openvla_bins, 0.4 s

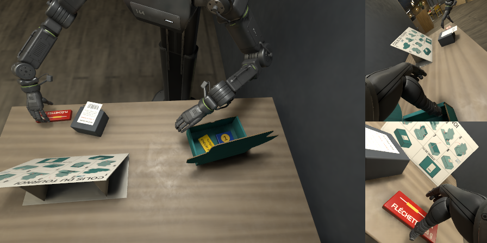R -639 -46 845, -4 44 90, 12 89 -44, 81, tips 13 -8 104, 18 87 105, 3 87 105, -10 87 103, -23 86 87. L 16 -1 741, -15 39 91, 87 -39 31, 77, tips 12 6 104, 17 -84 105, 3 -84 105, -11 -85 102, -23 -81 89. Base. Camera 829, 4 -43 -90

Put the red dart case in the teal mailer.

127 141 154 128 128 128 223 128 134 129 128 125 128 128 125 129 128 126 128 128 127 129 128 128 128 128 128 128 243 128 128 128 128 128 128 128 128 128 128 128 128 128 128 128 128 128 128
